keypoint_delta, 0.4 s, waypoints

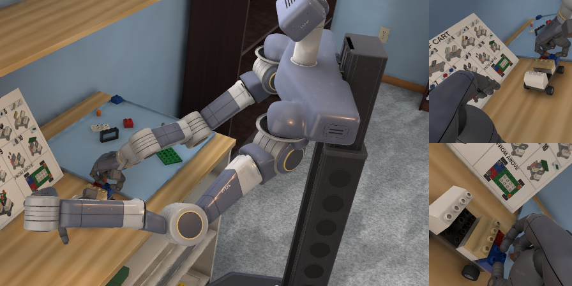R -190 1033 1348, 5 98 18, -92 -3 39, 7, tips 18 31 107, 18 62 108, 7 45 63, -10 43 56, -22 41 51. L -268 928 1067, 13 94 33, 45 24 -86, 96, tips 15 12 123, 21 -106 124, 4 -106 125, -13 -107 122, -28 -104 102. Base. Camera 1098, 6 53 84, 99 -11 0

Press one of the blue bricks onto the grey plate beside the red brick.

R493503496500498509514500504t501510496i501492496m500500500r500500500l501499501 B500500500
